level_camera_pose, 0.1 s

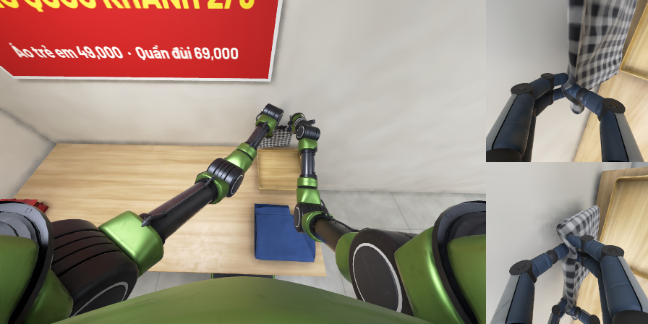R 267 662 660, 0 81 58, 13 58 -81, 0, tips 0 -5 141, 12 7 144, -12 7 144. L 120 666 657, -1 64 77, 0 77 -64, 0, tips 0 6 141, 12 -6 144, -12 -6 143. Base. Head 0 57. Camera 1739, 0 84 54, 100 0 0
R567666415500581558513558419000t500500500i500500500m500500500 L530667414499564577500577436000t500500500i500500500m500500500 B500500500 E500500

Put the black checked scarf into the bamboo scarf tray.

Rt500519488i500482491m500483492 L530667414500564577500577436000t500481489i500518491m500516492 B500473500
